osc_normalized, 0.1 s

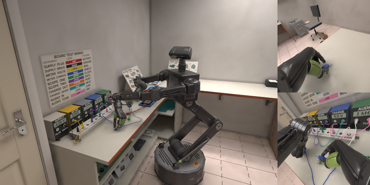R 513 41 107, 28 76 -58, 87 -46 -18, 0, tips 15 37 124, 16 59 126, 7 45 63, -10 43 56, -22 42 51. L 661 211 26, 36 16 -92, 41 -91 0, 10, tips 15 -29 125, 15 -64 125, 7 -43 74, -10 -40 66, -21 -39 60. Base. Camera 817 1339 665, -27 -91 -32, -96 29 -2

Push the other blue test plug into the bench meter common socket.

[0.000, 0.000, 0.000, 0.000, 0.000, 0.000, 1.00, 0.000, 0.000, 0.000, 0.000, 0.000, 0.000, 0.000, 0.000, 0.000, 0.000, 0.000, 0.000, 0.000, 0.000, 0.000, 0.001, -0.003, -0.009, 0.000, 0.000, 0.000, 0.79, 0.000, 0.000, 0.000, 0.000, 0.000, 0.000, 0.000, 0.000, 0.000, 0.000, 0.000, 0.000, 0.000, 0.000, 0.000, 0.000, 0.000, 0.000]
